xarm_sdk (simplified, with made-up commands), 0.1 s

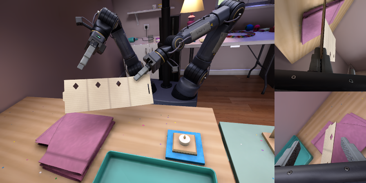R 530 -200 301, 80 -18 -58, -47 -78 -41, 85. L 420 -31 199, 64 -60 -48, 71 24 66, 1. Base. Camera 900 202 463, -76 -38 -53, -38 92 -12
right.set_servo_cartesian([529.5, -199.9, 300.8, -144.4, -44.6, -58.1])
right.set_gripper_position(659)
left.set_servo_cartesian([419.8, -30.6, 198.9, 125.6, 35.1, 69.5])
left.set_gripper_position(5)
base.move(0.0, 0.0, 0.0)

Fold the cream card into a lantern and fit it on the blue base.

right.set_servo_cartesian([569.6, -197.0, 301.6, -144.3, -46.2, -60.6])
left.set_servo_cartesian([435.1, -39.4, 206.4, 131.8, 41.7, 77.4])
left.set_gripper_position(0)
base.move(-0.1, 0.0, 0.0)
